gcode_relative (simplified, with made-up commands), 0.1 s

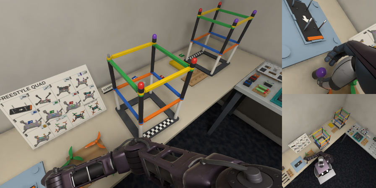R 363 240 809, 0 0 -100, 71 70 0, 36, tips 13 15 104, 20 63 105, 5 63 105, -8 33 56, -18 33 50. Base. Head -23 47. Camera 124 -31 1481, 63 -26 -73, -39 -92 0

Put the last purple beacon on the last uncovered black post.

G91 G1 X-0.7 Y-0.5 Z-6.2 A0.0 B0.0 C0.0 S36.1
